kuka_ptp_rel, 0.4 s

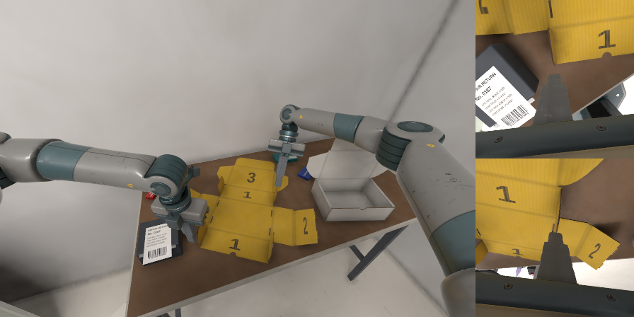R joints 89 29 -99 65 -61 97 -128, 635 -203 101, -46 20 -86, -30 -95 -6, 0. L joints 92 34 -100 132 -97 80 -98, 445 106 93, 4 -4 -100, -29 -96 3, 0. Torso joints 726. Base. Camera 143 -7 614, 79 -6 -61, -8 -100 0

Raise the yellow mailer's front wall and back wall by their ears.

R: PTP_REL {A1 -0.63, A2 -2.16, A3 -1.07, A4 -5.06, A5 2.11, A6 2.68, A7 -2.71}
L: PTP_REL {A1 -5.48, A2 -0.85, A3 -4.44, A4 4.79, A5 -18.48, A6 1.54, A7 8.22}
SET_torso({t1 3.5})
